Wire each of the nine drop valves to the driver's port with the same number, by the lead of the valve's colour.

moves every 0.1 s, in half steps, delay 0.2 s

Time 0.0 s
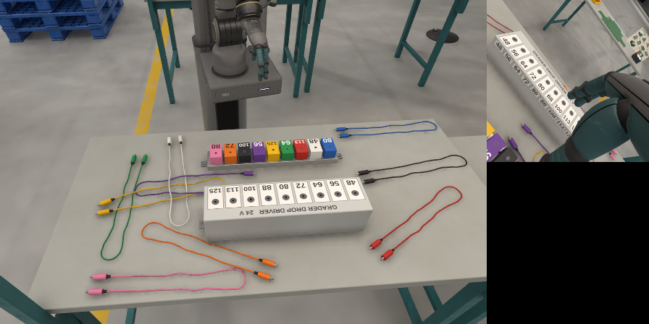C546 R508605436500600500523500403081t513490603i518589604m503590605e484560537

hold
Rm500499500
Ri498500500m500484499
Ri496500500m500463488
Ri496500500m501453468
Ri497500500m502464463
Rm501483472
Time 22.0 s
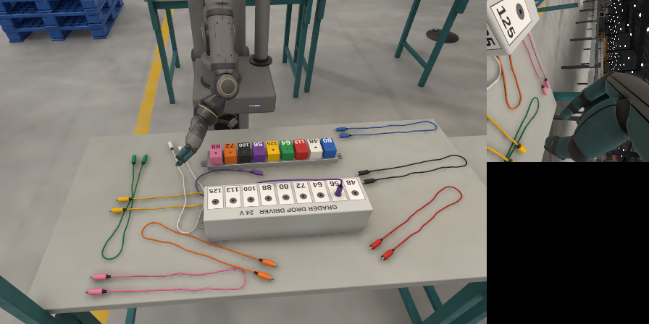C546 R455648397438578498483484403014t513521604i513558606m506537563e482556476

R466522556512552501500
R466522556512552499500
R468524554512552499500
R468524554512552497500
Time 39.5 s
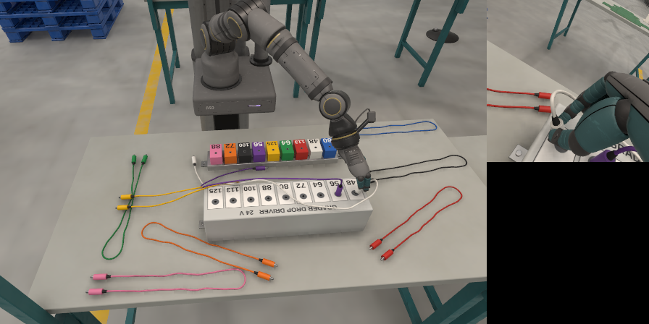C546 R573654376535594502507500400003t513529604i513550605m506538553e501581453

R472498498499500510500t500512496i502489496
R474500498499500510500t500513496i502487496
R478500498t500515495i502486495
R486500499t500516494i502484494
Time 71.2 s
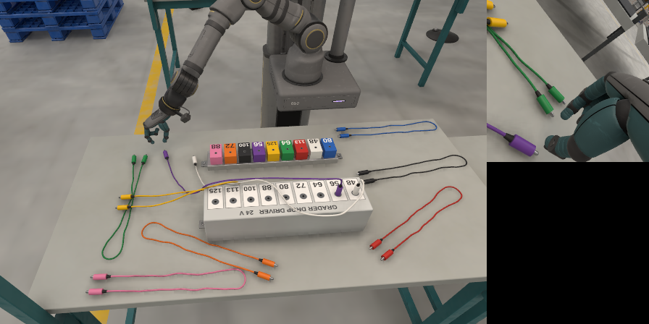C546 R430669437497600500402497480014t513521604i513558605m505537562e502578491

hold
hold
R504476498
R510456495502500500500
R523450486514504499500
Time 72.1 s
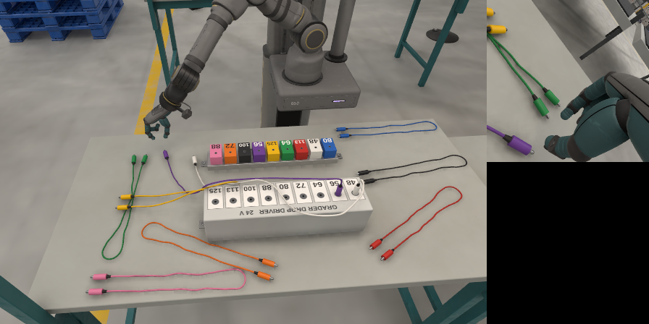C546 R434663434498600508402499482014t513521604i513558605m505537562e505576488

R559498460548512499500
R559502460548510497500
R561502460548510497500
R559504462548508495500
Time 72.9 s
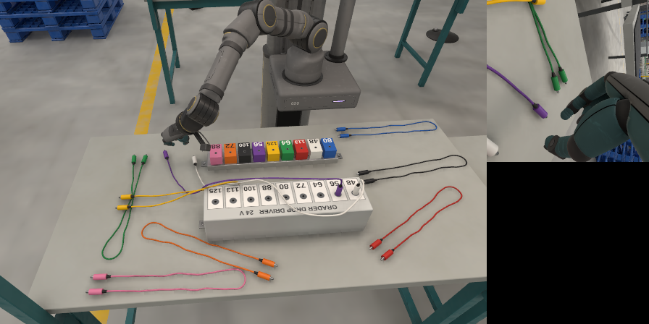C546 R451662424504583555400508494014t513521604i513558605m505537562e510593465

R523548488524504496500
R512538495
hold
R502508500502500500500
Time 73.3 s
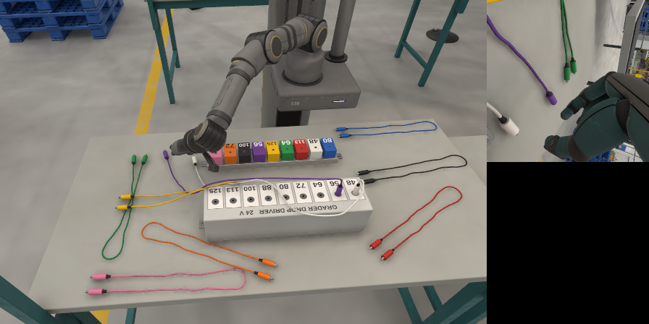C546 R456667421508572569401511499014t513521604i513558605m505537562e513606458

R500502500
hold
hold
hold
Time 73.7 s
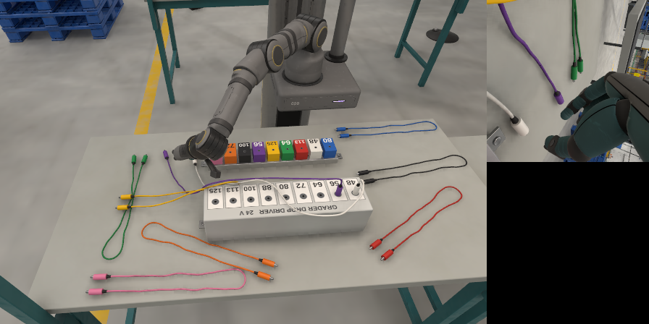C546 R457670421508570571401512500014t513521604i513558605m505537562e514610457

R501520508t500503500i500498500
R503538516502502500500t500502500
R504556522t500508498i501492498m500500499
R506562524502502502500t499500500i500499500m500500501
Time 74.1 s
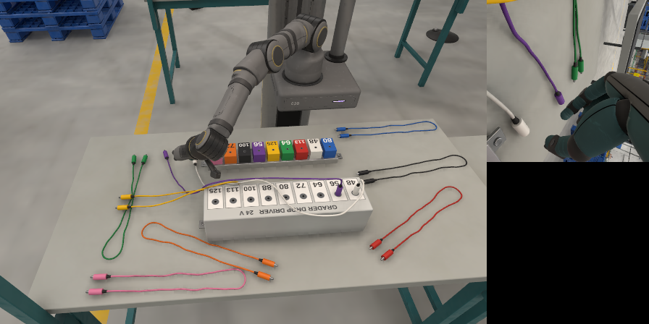C546 R457672422508570571401512500012t513523604i513557605m505537562e514610457

R506558524t500505499i500495499m500500499
R506552524t500498501i499502501m500500501
R505540518t500503500i500497500m500500499
R503532510t501509498i502491498m500500498
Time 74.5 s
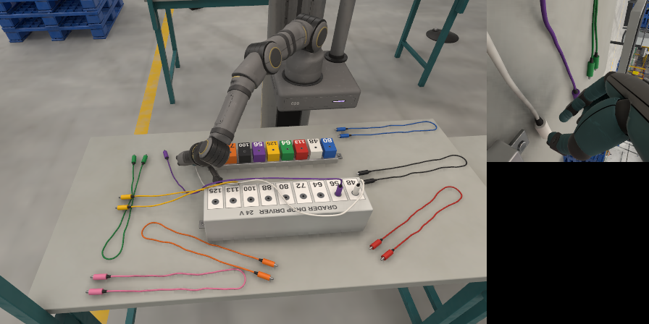C546 R458680425508570571401511501007t513526604i513553605m505537562e513611457

R502520504t500499500i500501500m500500501
Rt500496501m500500501
Ri499505501
R500508500t501497501
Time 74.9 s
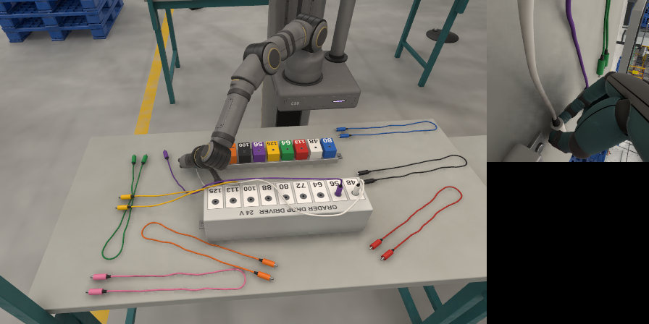C546 R458684427508570571401510501006t512526604i513551604m505536562e512612458

Rt500505500
hold
Rt500506500
Rt501504499i500499500
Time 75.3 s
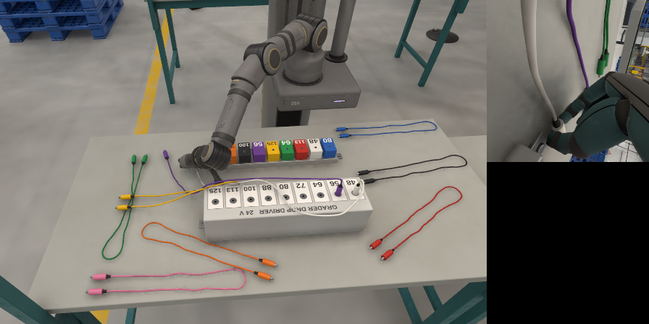C546 R458684427508570571401510501005t512527605i513551604m505537562e512612458

R500508500500500498500t501510497i501493498m500500498
Rt502516494i502487495m500500497
Ri502487495
R502508500t503516494i503486495m500500497
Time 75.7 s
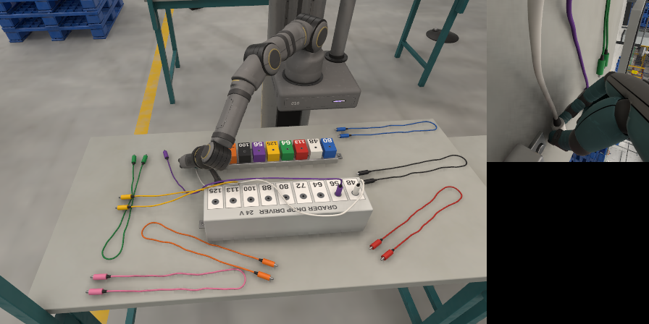C546 R458684427508570571401510501002t512529604i513550604m505537560e512613458

hold
Rm500500497
R502506500i502486495
R502500498
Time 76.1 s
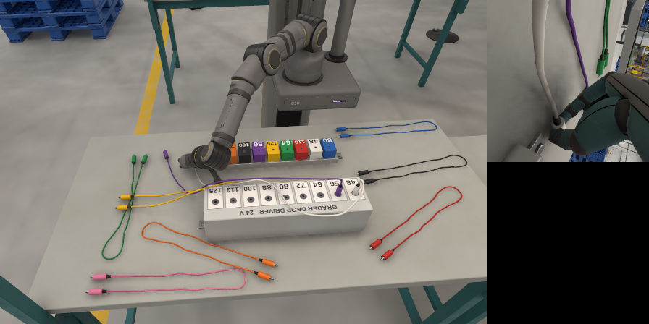C546 R458684427508570571401510501002t512529604i514550604m505537558e512613458

R502490500m500500498
R502474500
R500458500t502512496i502487496m500500498
R500448500t500507498i501492498m500500498
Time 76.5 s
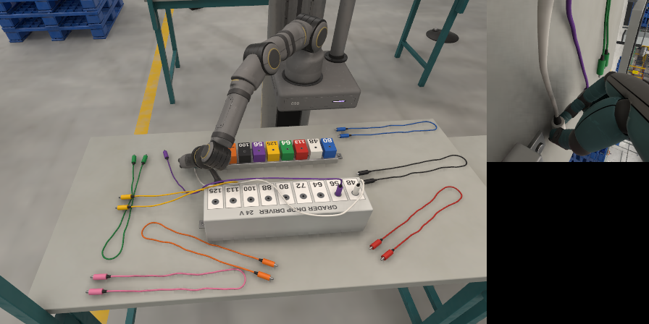C546 R458683427508569571401511501002t513530604i513551604m505537555e512611458

R500454500t500505498i501494498m500501498
R500468500
hold
hold
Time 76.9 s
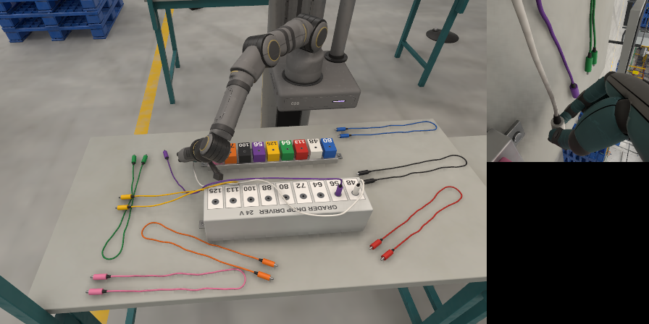C546 R458676427508570571401511501003t513529604i513551605m506538553e511606459

hold
hold
R502472500500502500500
R508444501496504500500
R518410501484512503500
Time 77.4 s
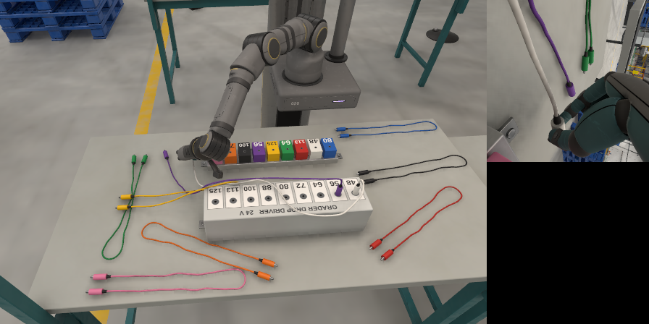C546 R458675427508570571401511501003t513529604i513551604m506538553e511605459

R534390504474522504500
R556382506466528506500
R576388507461532507500t500508498i501492497
R598404507461532509500t500510498i501490497
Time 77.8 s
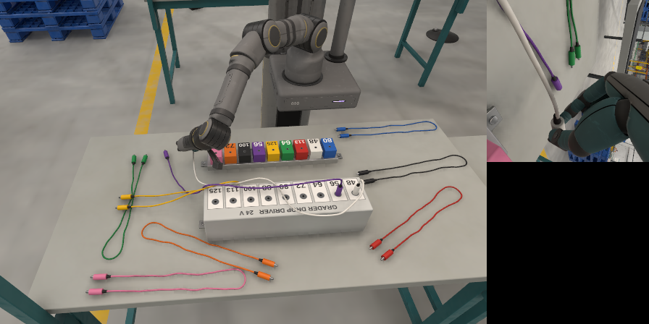C546 R461663427512576564401510507003t513529604i513551604m506538553e512591464

R614420506461534511500t500511497i502489496
R626440507461534511500t500513495i502487495
R634456507461534513500t501515494i503485494
R640470508463532515500
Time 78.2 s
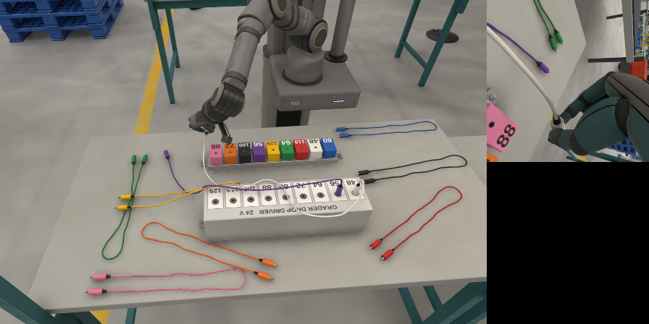C546 R476649427517588545403508521003t513529604i513550604m506538553e518573473

R642480508463532515500
R644488506465532518500
R644494508465532518500
R644500506465532520500
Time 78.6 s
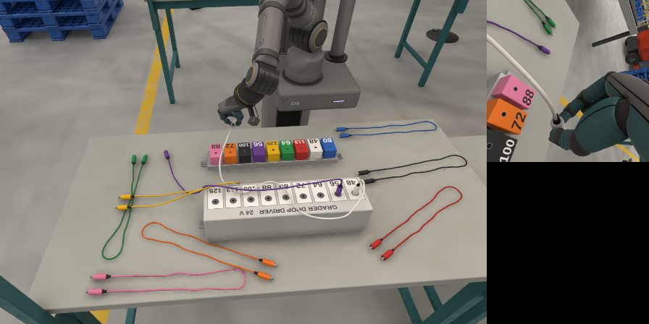C546 R494644427515596525406506534002t512530604i514550605m506538553e525564479

R642504506466532522500
R642508506466532524500
R642512506468530524500
R642518506468530526500t501509497i500489496
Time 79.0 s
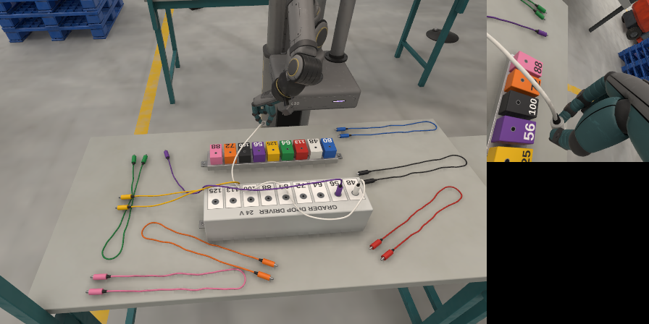C546 R519644427505600502414503550002t512530604i515550605m506538553e538557483

R640528506470530526500t501504499i500493498
R632546505470530528500
R616564506472528528500
R586574504478522523500i501494498
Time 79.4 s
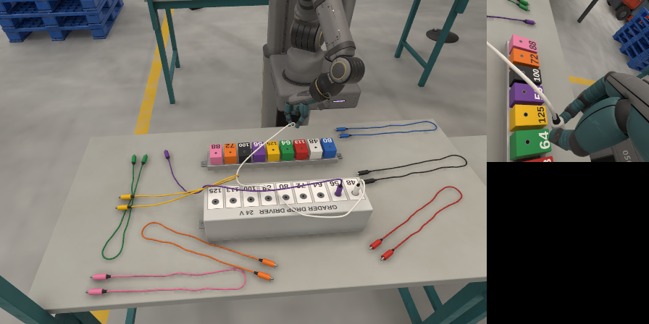C546 R540647427490599486422501563003t513529604i513551605m506538553e544558479

R554572504487516515500
R526552502
hold
hold
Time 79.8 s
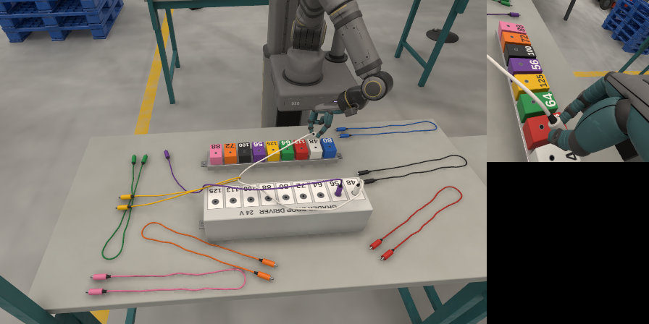C546 R553657428476595477430500571003t513528604i514550605m506538553e548565468

R500502500498500500500
hold
hold
hold
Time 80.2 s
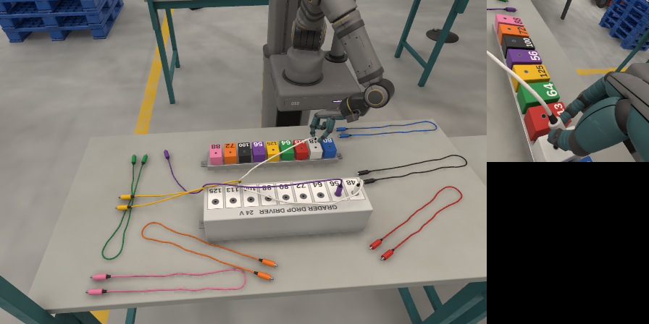C546 R554660428476594477431500572003t513528604i514550604m506538553e548565467

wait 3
R498500500
hold
hold
R498502500493500508500
R498504502485500515500
R500506504478500523500
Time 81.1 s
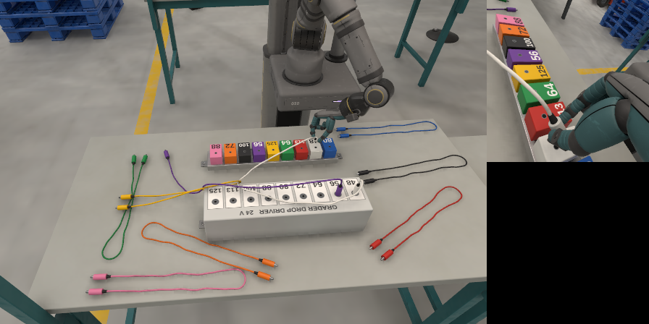C546 R554660428475594476431500572003t513528604i514550604m506538553e548565467

R500506506476500524500
R500508506474500526500t500507499i501493498
R500508506476500524500
R500506504483500519500
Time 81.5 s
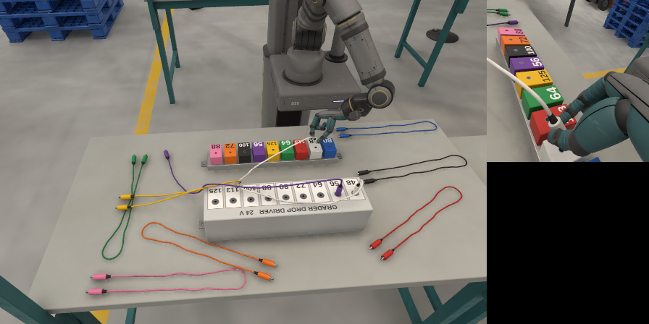C546 R553661428464587465431500572003t513528604i514550604m506538553e552566467

hold
hold
hold
hold
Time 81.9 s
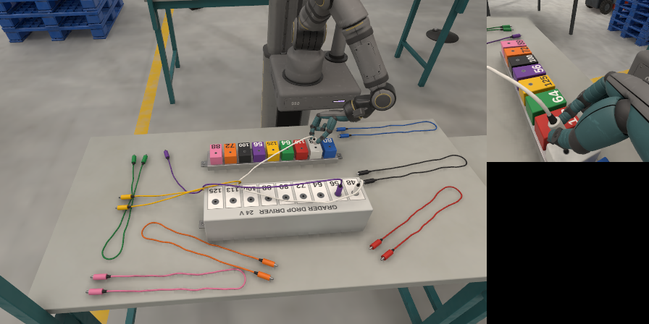C546 R553661429457581459431500572003t513528605i514550605m506538553e555567465

R500506498498500502500
R502512498496500504500
R502518498
R500520500496500504500
R500518500498500502500
